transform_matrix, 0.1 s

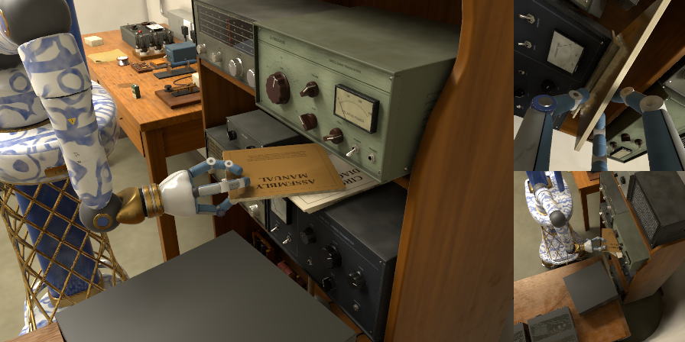R 479 323 159, 16 99 0, 0 0 100, 32, tips 0 -24 146, 20 12 146, -22 13 146. Camera 1143 2 608, -76 41 -50, 49 87 -3
matrix: -0.987 0.005 0.163 0.479 0.163 0.001 0.987 0.323 0.005 1.000 -0.001 0.159; gripper: 0.032; thumb: 0.000 -0.024 0.146; index: 0.020 0.012 0.146; middle: -0.022 0.013 0.146

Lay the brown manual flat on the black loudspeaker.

matrix: -0.960 0.006 0.280 0.458 0.280 0.000 0.960 0.339 0.005 1.000 -0.002 0.160; middle: -0.021 0.012 0.146
